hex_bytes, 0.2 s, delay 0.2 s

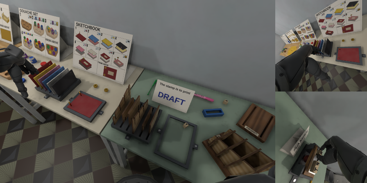R 679 533 64, -12 97 -23, 89 0 -46, 3, tips 15 35 124, 16 61 125, 7 45 63, -10 42 56, -22 42 51. L -387 349 341, 0 100 0, 21 0 -98, 96, tips 15 12 123, 21 -106 124, 4 -106 125, -13 -107 122, -28 -104 102. Base. Camera 632, 0 76 65, 100 0 0

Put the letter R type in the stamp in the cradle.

800800800800800800F0E8017F1805801828802800800800800800800800800800800800800800800800000800800800800800800800800800800800800800800800800800800
